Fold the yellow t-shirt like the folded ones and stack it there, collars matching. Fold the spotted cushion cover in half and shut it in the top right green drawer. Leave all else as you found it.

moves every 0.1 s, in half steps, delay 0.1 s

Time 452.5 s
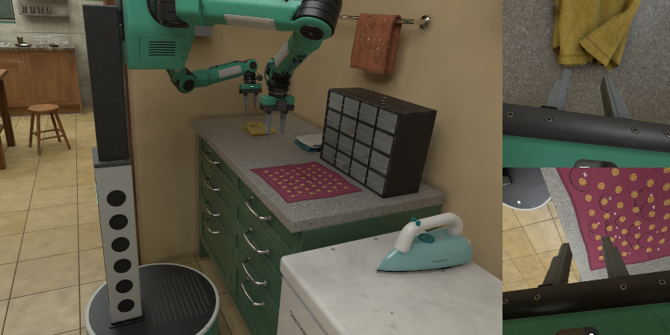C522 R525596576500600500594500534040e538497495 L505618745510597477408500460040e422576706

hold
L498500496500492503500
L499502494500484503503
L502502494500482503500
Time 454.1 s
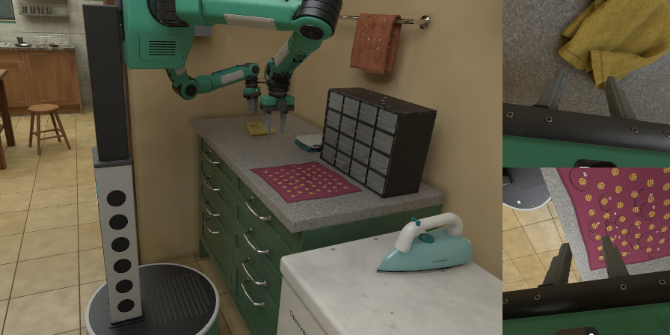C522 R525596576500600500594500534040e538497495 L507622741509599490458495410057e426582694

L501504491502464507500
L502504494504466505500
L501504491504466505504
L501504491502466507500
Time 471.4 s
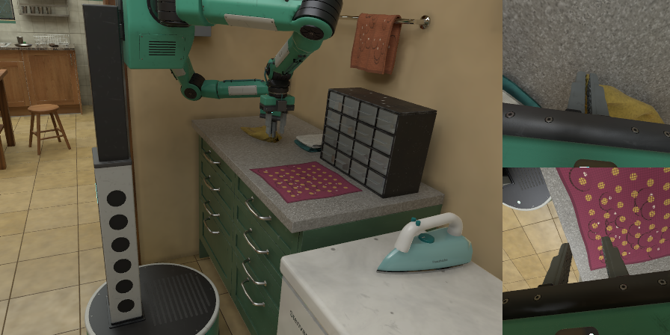C522 R525596576500600500594500534040e538497495 L528630666501600501412500547004e437581687

L475524484500510500500
L476522485501508498500
L481516491500506500500
hold
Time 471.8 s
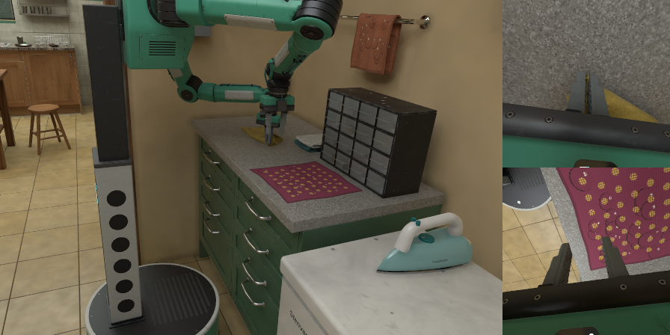C522 R525596576500600500594500534040e538497495 L523636662500600501416500554004e433583686

hold
hold
hold
hold
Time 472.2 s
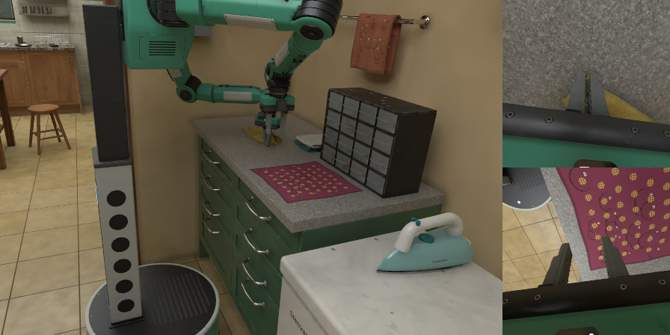C522 R525596576500600500594500534040e538497495 L523637662500600500416500554004e432583686

hold
L496498502
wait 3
L498498499500500500510
L497498498500500500516
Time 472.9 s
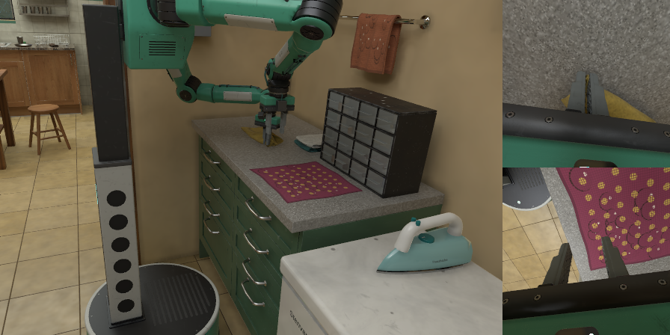C522 R525596576500600500594500534040e538497495 L523637662500600500416500554004e432583686

hold
L496498499500500497510
L497498498
L497494498500498500510
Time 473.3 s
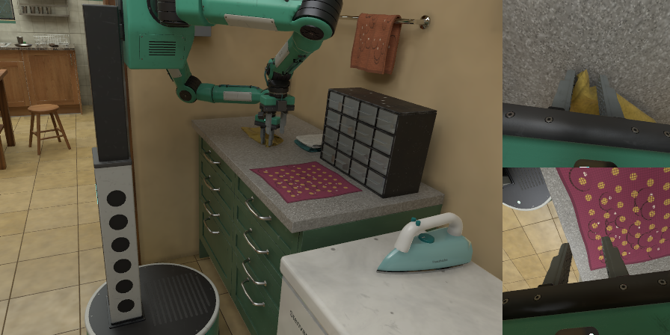C522 R525596576500600500594500534040e538497495 L522637662500600500416500554030e432583686

L495476494500494500500
L493458490500488500510
L491450489500486500500
L493450492500486500505
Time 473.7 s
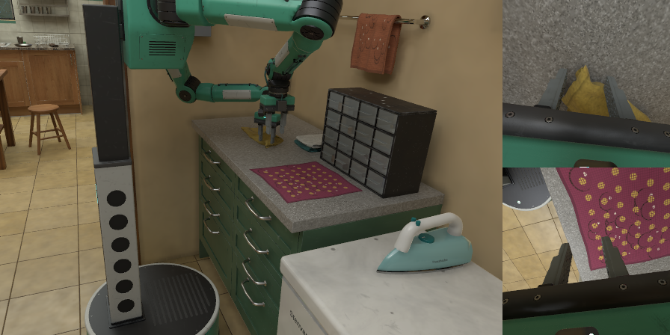C522 R525596576500600500594500534040e538497495 L522632660501600500414500550050e432583686

L498456513506480499500
L503462537514472498505
L503466550517470497500
L505466551517470497505
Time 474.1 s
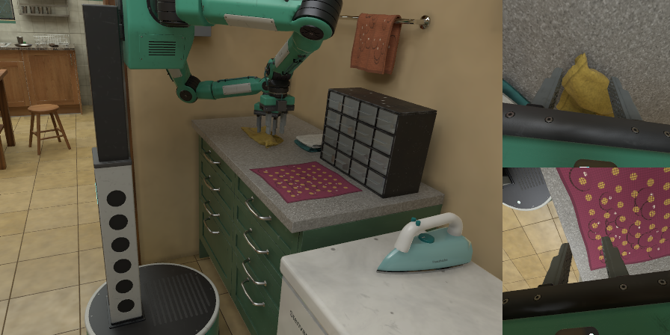C522 R525596576500600500594500534040e538497495 L522623663501600505407499536060e432583686

L503466550517470497500
L503466550517470497505e514494501
L502466551517470497500
L503466550517470497505
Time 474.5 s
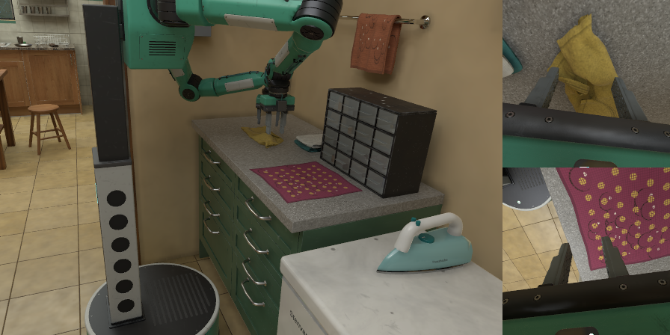C522 R525596576500600500594500534040e538497495 L523616674501598518401498514070e435582687

L503466550517470497500
L503466550517468497505
L501466550517468497500
L503464547518470496505e527466542
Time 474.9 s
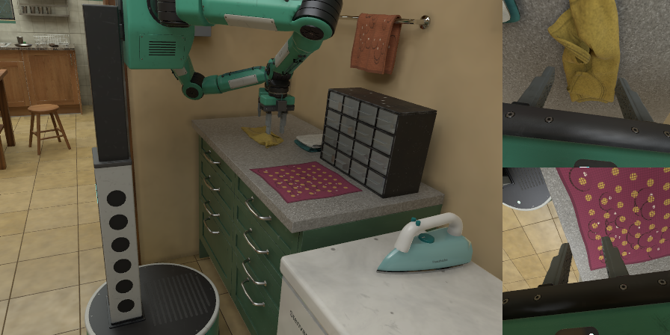C522 R525596576500600500594500534040e538497495 L525609685497595530400500490080e438579689

L504464545518472496500e536424603
L500466547516472499500e537412609
L495480534509482501500e524446559
L496494512503494500500e508482516
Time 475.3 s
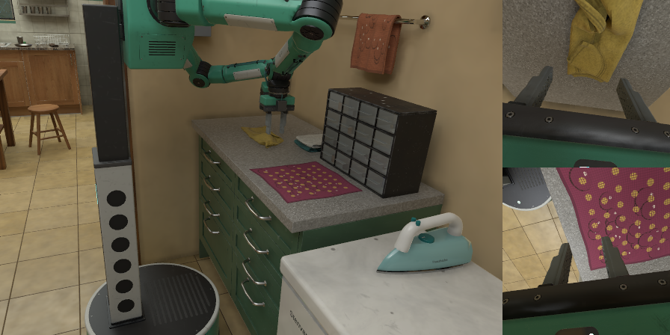C522 R525596576500600500594500534040e538497495 L526601695491591541405505469085e444567705

L497498498
hold
hold
hold
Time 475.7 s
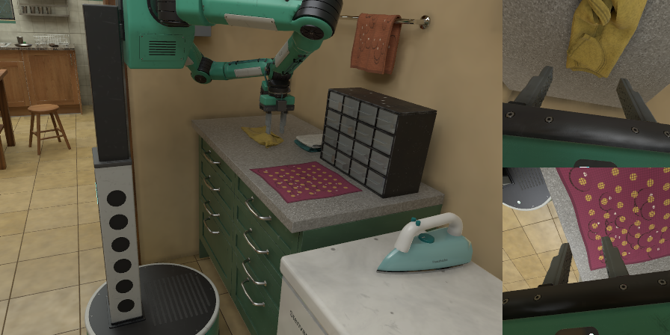C522 R525596576500600500594500534040e538497495 L526601696490590542406505466085e445565707

hold
L499500502
hold
hold
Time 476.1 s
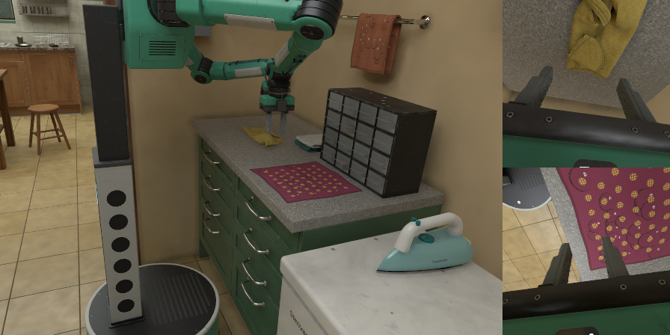C522 R525596576500600500594500534040e538497495 L526601696490590542406505466085e445565707

hold
L500504497497492498497
L504510495494486495493
L506516495492480494500
L506518495493478492495
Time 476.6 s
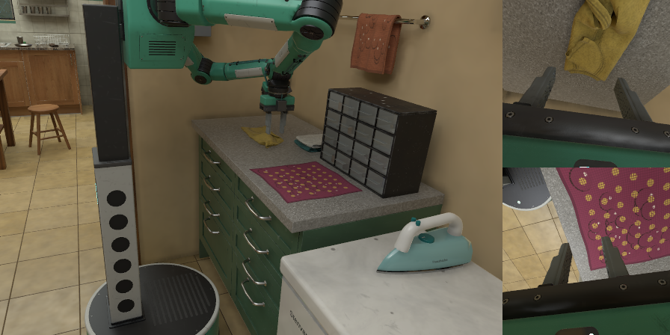C522 R525596576500600500594500534040e538497495 L526602695489591539408506461078e445566706

L506518492493476492500
L509520491491472491495
L511522491490470490500
L510524493490468490494
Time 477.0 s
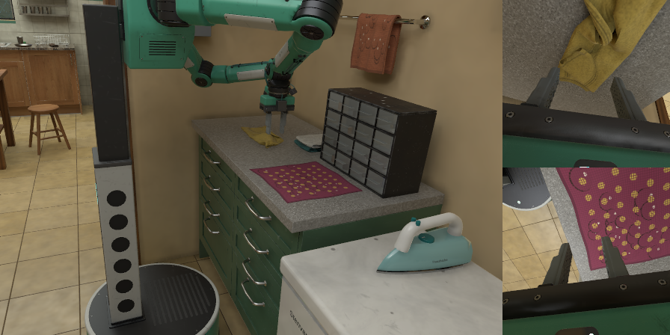C522 R525596576500600500594500534040e538497495 L529607694488594532417508444068e446568701

L510526490488466489500
L513526489489466487495
L513526489489466487500
L511524491488466489494
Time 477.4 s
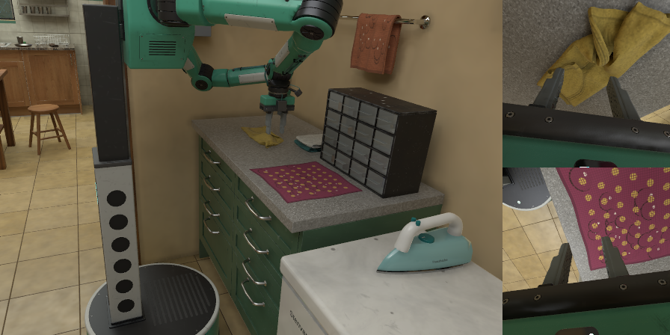C522 R525596576500600500594500534040e538497495 L532612692489597521435509425057e446571696

L513524489488468489500
L514524491490468490495
L513522492490470490500
L510520493490472490497
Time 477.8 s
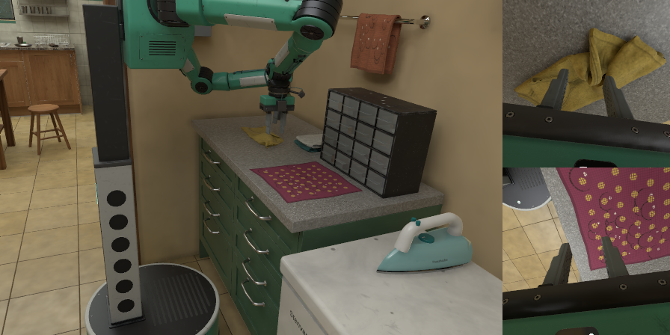C522 R525596576500600500594500534040e538497495 L535618689492599510456506410046e447574690

L509518494491474491500
L510516493493476492497
L508514493493480492500
L505512496495484494500
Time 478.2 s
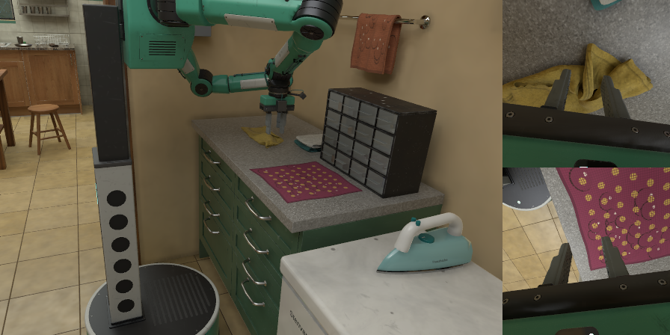C522 R525596576500600500594500534040e538497495 L538623688497600503475502403040e446576686

L501506498498490496500
hold
hold
hold
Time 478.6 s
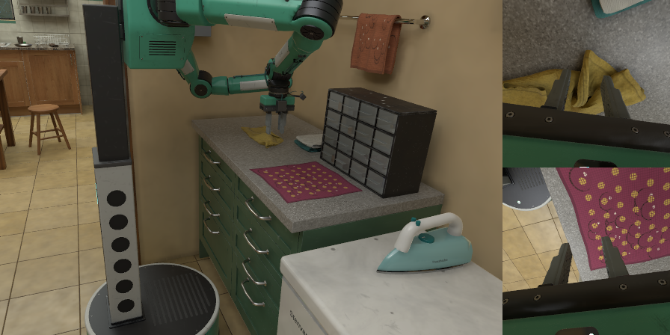C522 R525596576500600500594500534040e538497495 L539624687500600500483500401040e446577685

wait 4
L497512500
L497526500
L497534500
L499532502
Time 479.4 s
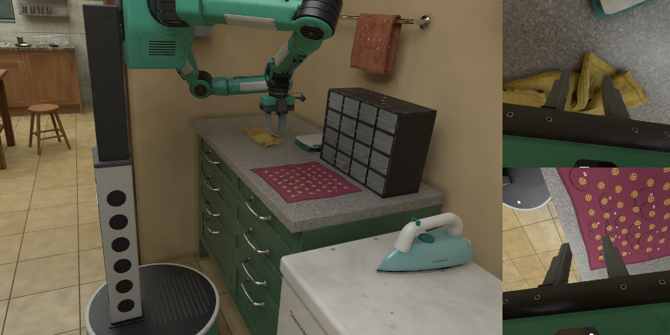C522 R525596576500600500594500534040e538497495 L539627687500600500483500401040e446577685

L499532502
L499532502
L497532500
L497530500
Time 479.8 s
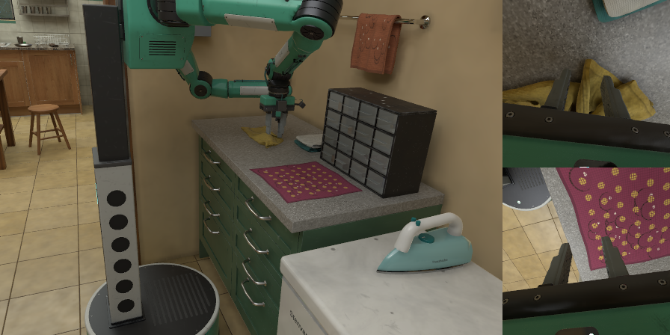C522 R525596576500600500594500534040e538497495 L539635687500600500483500401040e446577683

L497518500
hold
hold
L497498500498500499492
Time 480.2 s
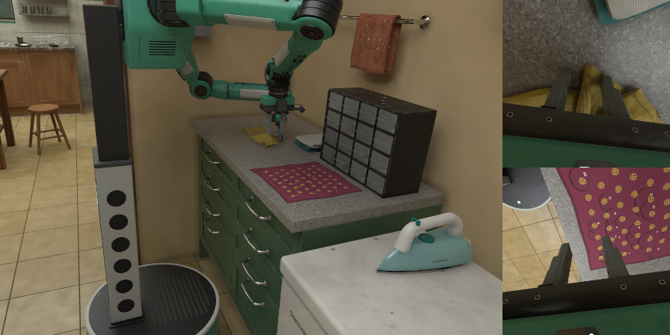C522 R525596576500600500594500534040e538497495 L540639687500600500483500401040e446577683

hold
hold
hold
L497498500500500500492
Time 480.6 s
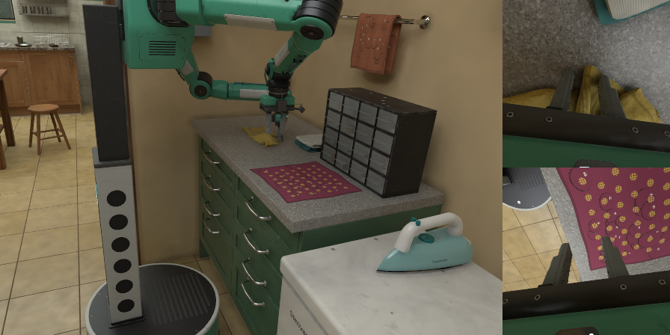C522 R525596576500600500594500534040e538497495 L540639687500600499483500401032e446578683

hold
L497498500500500500492
hold
L497498500500500500492
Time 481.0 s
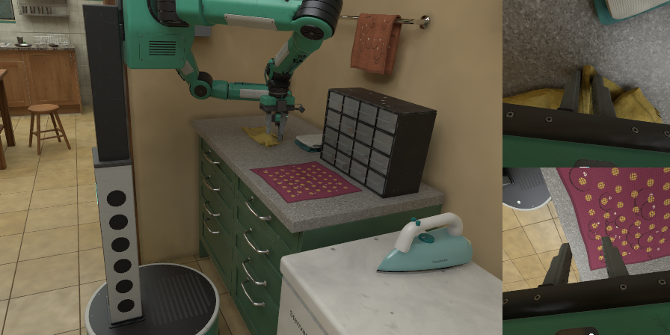C522 R525596576500600500594500534040e538497495 L539639687500600500483500401016e446578683

hold
hold
hold
L497498500500500500495
hold
